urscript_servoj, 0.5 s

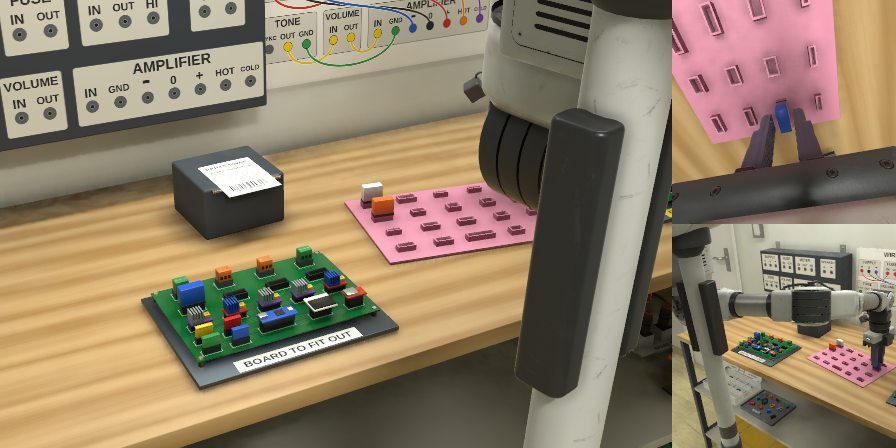R joints 94 96 -106 86 -83 75 -75, 589 -454 44, 0 0 -100, 91 -42 0, 22. Torso joints 611. Base. Camera -144 605 628, 64 -61 -47, -68 -73 2
servoj([1.6344, 1.6678, -1.8426, 1.4938, -1.4504, 1.3100, -1.3089])
rq_move(203)
set_torso([0.611])
set_base([0.000, 0.000, 0.0000])

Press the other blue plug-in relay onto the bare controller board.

servoj([1.6314, 1.6556, -1.8528, 1.4907, -1.4609, 1.2985, -1.3071])
